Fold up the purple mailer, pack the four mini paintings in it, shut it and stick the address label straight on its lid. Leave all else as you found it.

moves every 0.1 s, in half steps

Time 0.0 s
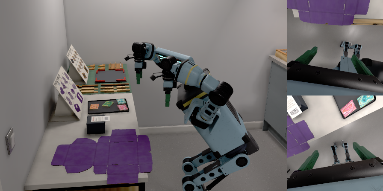C522 R491680760499600500511500599110e531661816 L532679667501600500511500599110e595653634

hold
R500496500 L500496500e494502492
R502488499e502490499 L502488499e483506478
R502478499e503480498 L502478499e475502471
R502468499e508470497 L502470499e475490474
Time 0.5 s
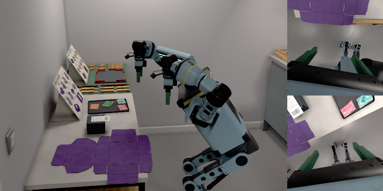C522 R491676760499600500511500599110e532659815 L532675667500600500511500599110e591653630

R501458502e508460494 L503460500e478480479
R501450502e511456491 L503452500e481472485
R500446500e513452487 L500448500501500502500e483468491
R500450500501500502500e513454487 L500450500e488464494
R500456500e509458493 L500456500500500500500e492464496
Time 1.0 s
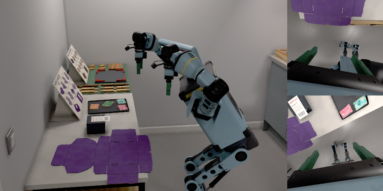C522 R492662760499600500511500599110e535646812 L532661667500600500511500599110e587645627

R500460500e508460494 L500460500e492464496
R500458500e508460494 L500458500e493464498
R500458500e509458493 L500458500e496462498
R500456500e509458493 L500458500e497462500
R502460499e506460495 L500460500e499462498
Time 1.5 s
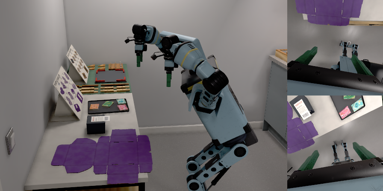C522 R492650760499600500511500599110e537634810 L532650667500600500511500599110e585635626

R500460500e506460495 L500460500e502460499
R500456500e509458493 L500456500e500458500
R500454500e509456493 L500456500e500458500
R500456500e508458494 L500458500e502458499
R500458500e508458494 L500458500e500458497
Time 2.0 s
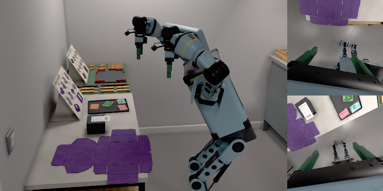C522 R492638760498600500511500599110e540622808 L532638667500600500511500599110e585623626

R500456500e509456493 L500454500e500456497
R500456500e509458493 L500456500e500456497
R500462500e508462494 L500462500e502456496
R497472500e506466498 L497470500e501460494
R494482499e504474499 L496480501e498468494
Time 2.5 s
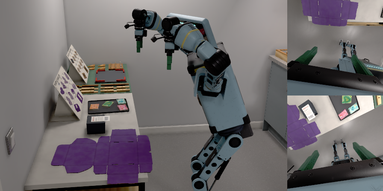C522 R492628760498600500511500599110e542611806 L532627667500600500511500599110e585611625

R494494499499500498500e502488499 L496492501e495486496
R496504501 L496500501e493500498
hold
R503494500 L502496499500500500500
hold
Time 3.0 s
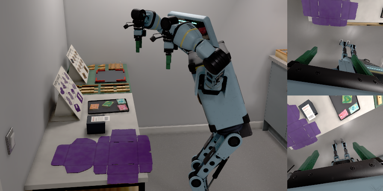C522 R491628760499600500511500599110e542610806 L531627667500600500511500599110e584609624

hold
B500501501
B502504503
B505509507
B507514511
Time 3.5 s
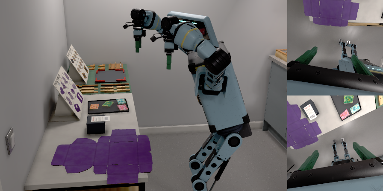C522 R490628758499600499510501600110e540610804 L532627665500600499510501599110e584609622

B509518514
B510522517
B512525520
B514528523
B515531526
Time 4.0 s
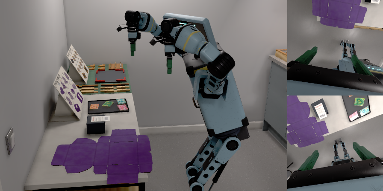C522 R483628737499600500503500600110e529610787 L530627647500600499503501600110e586609609

B516534528
B517536528
B517537529
B517537530
L501500502 B517537530
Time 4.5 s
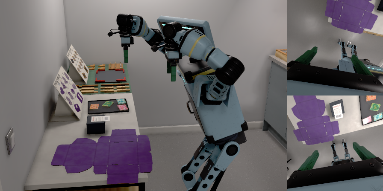C522 R474628703499600500492500600110e515610758 L531627619500600500492500600110e591609588

B517536529
B517535528
B516534527
B515531525
B513528523
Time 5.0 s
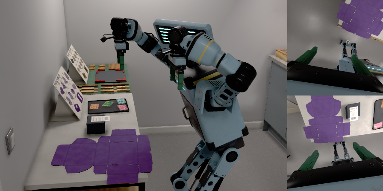C522 R469628667499600500480500598110e504610729 L536627590500600500481500598110e598609568

B512525520
B510521517
B508517514
B507513510
B505509507
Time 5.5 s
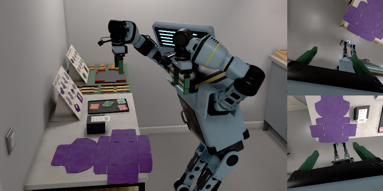C522 R468628651499600500475500597110e499610712 L539627578500600500475500597110e603609557

hold
hold
hold
hold
hold
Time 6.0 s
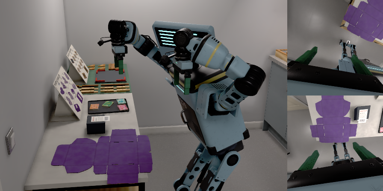C522 R468628650499600499475500597110e499610711 L539627577500600500475501597110e603609556

hold
hold
hold
R515514451470516481460 L487504515530480512460
R529526401441534463500 L472504526558458523500
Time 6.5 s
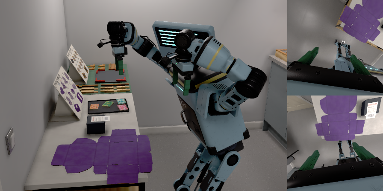C522 R470630642508598484484518597100e497611711 L537628579493599514465484592096e604611555

R535514392437542448500 L464498525570452524500
R540490405442542441500 L464484525572452520500
R538470422448544434500 L464472523575454515500
R533454439455542429500e463544537 L464462515574456511500
R525444450461540424500e468538537 L461454505576460507500
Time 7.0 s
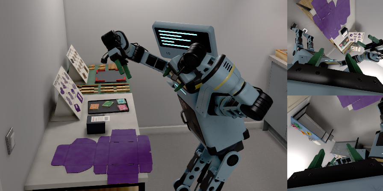C522 R479625622538567436537552577070e485623720 L528622585464572560441433545070e608630544

R515438461467538419500e471544538 L462446497581462503500
R502434473473534417500 L465444484582466497500
R491434485476532414500 L465444474582468495500
R478434494481530414500 L463442463581472490500
R468440502482526412500 L463446455581476487500
